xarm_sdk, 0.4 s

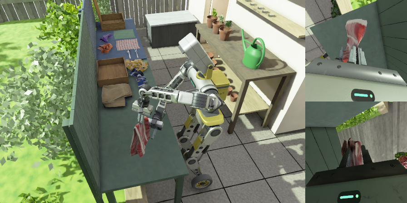R 465 217 967, 51 82 -26, -85 53 0, 30. L 521 255 1165, 22 15 -96, 83 -54 11, 4. Base. Camera 591 1146 2112, -12 -74 -66, -98 19 -3
right.set_servo_cartesian([464.8, 216.5, 967.4, -179.2, 75.1, -121.1])
right.set_gripper_position(233)
left.set_servo_cartesian([521.4, 254.6, 1164.9, 173.7, -13.9, 58.5])
left.set_gripper_position(28)
base.move(0.0, 0.0, 0.0)

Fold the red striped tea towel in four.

right.set_servo_cartesian([464.7, 216.5, 967.4, -180.7, 75.2, -122.9])
right.set_gripper_position(166)
left.set_servo_cartesian([521.2, 254.7, 1164.9, 173.7, -13.9, 58.5])
left.set_gripper_position(47)
